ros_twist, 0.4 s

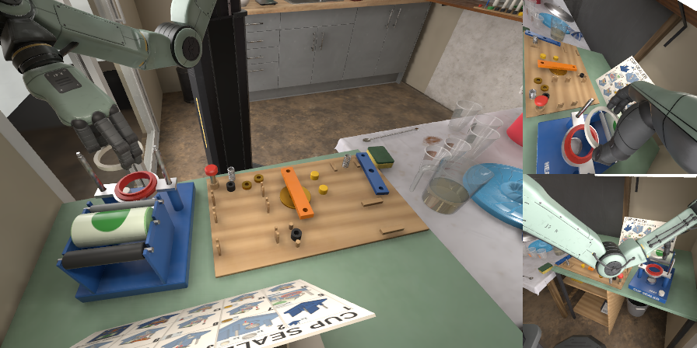R 367 -513 1032, 1 0 -100, 97 26 1, 84, tips 19 2 149, 31 106 150, 8 105 150, -13 52 67. Camera 851 -519 1328, -57 44 -69, 62 79 -1

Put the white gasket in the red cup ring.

twist: {linear: {x: -0.037, y: 0.000, z: -0.166}, angular: {x: 0.01, y: 0.00, z: 0.04}}
gripper: {position: 0.069}
thumb: {thumb_x: 0.000, thumb_y: 0.000, thumb_z: 0.000}
index: {index_x: 0.000, index_y: 0.000, index_z: 0.000}
middle: {middle_x: 0.000, middle_y: 0.000, middle_z: 0.000}
ring: {ring_x: 0.000, ring_y: 0.000, ring_z: 0.000}
